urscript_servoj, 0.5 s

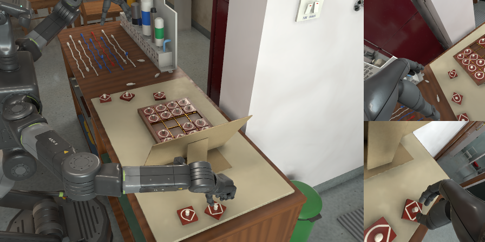R joints 101 71 -100 56 120 -56 -44, 552 -579 76, 0 0 -100, 94 34 0, 23, tips 15 28 124, 24 66 125, 6 66 126, -10 40 66, -21 39 59. L joints 118 38 -55 98 79 -115 54, 468 185 414, 0 0 -100, -100 0 0, 96, tips 15 12 123, 21 -106 124, 4 -106 125, -13 -107 122, -28 -104 102. Torso joints 204. Base. Camera 163 -1155 926, 33 72 -61, 91 -41 1
servoj([1.7550, 1.2416, -1.7470, 0.9750, 2.0904, -0.9700, -0.7758]) # right
rq_move(193) # right
set_thumb([0.015, 0.028, 0.124]) # right
set_index([0.024, 0.066, 0.125]) # right
set_middle([0.006, 0.066, 0.126]) # right
set_ring([-0.010, 0.040, 0.066]) # right
set_little([-0.021, 0.039, 0.059]) # right
servoj([2.0531, 0.6625, -0.9587, 1.7146, 1.3832, -2.0156, 0.9387]) # left
rq_move(0) # left
set_thumb([0.015, 0.012, 0.123]) # left
set_index([0.021, -0.106, 0.124]) # left
set_middle([0.004, -0.106, 0.125]) # left
set_ring([-0.013, -0.107, 0.122]) # left
set_little([-0.028, -0.104, 0.102]) # left
set_torso([0.204])
set_base([0.000, 0.000, 0.0000])

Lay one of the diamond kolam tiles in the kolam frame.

servoj([1.7164, 1.2317, -1.7407, 0.9626, 2.1096, -0.9436, -0.7950]) # right
rq_move(204) # right
set_thumb([0.015, 0.031, 0.124]) # right
set_index([0.024, 0.064, 0.125]) # right
set_middle([0.006, 0.064, 0.125]) # right
set_base([0.000, 0.000, -0.0002])
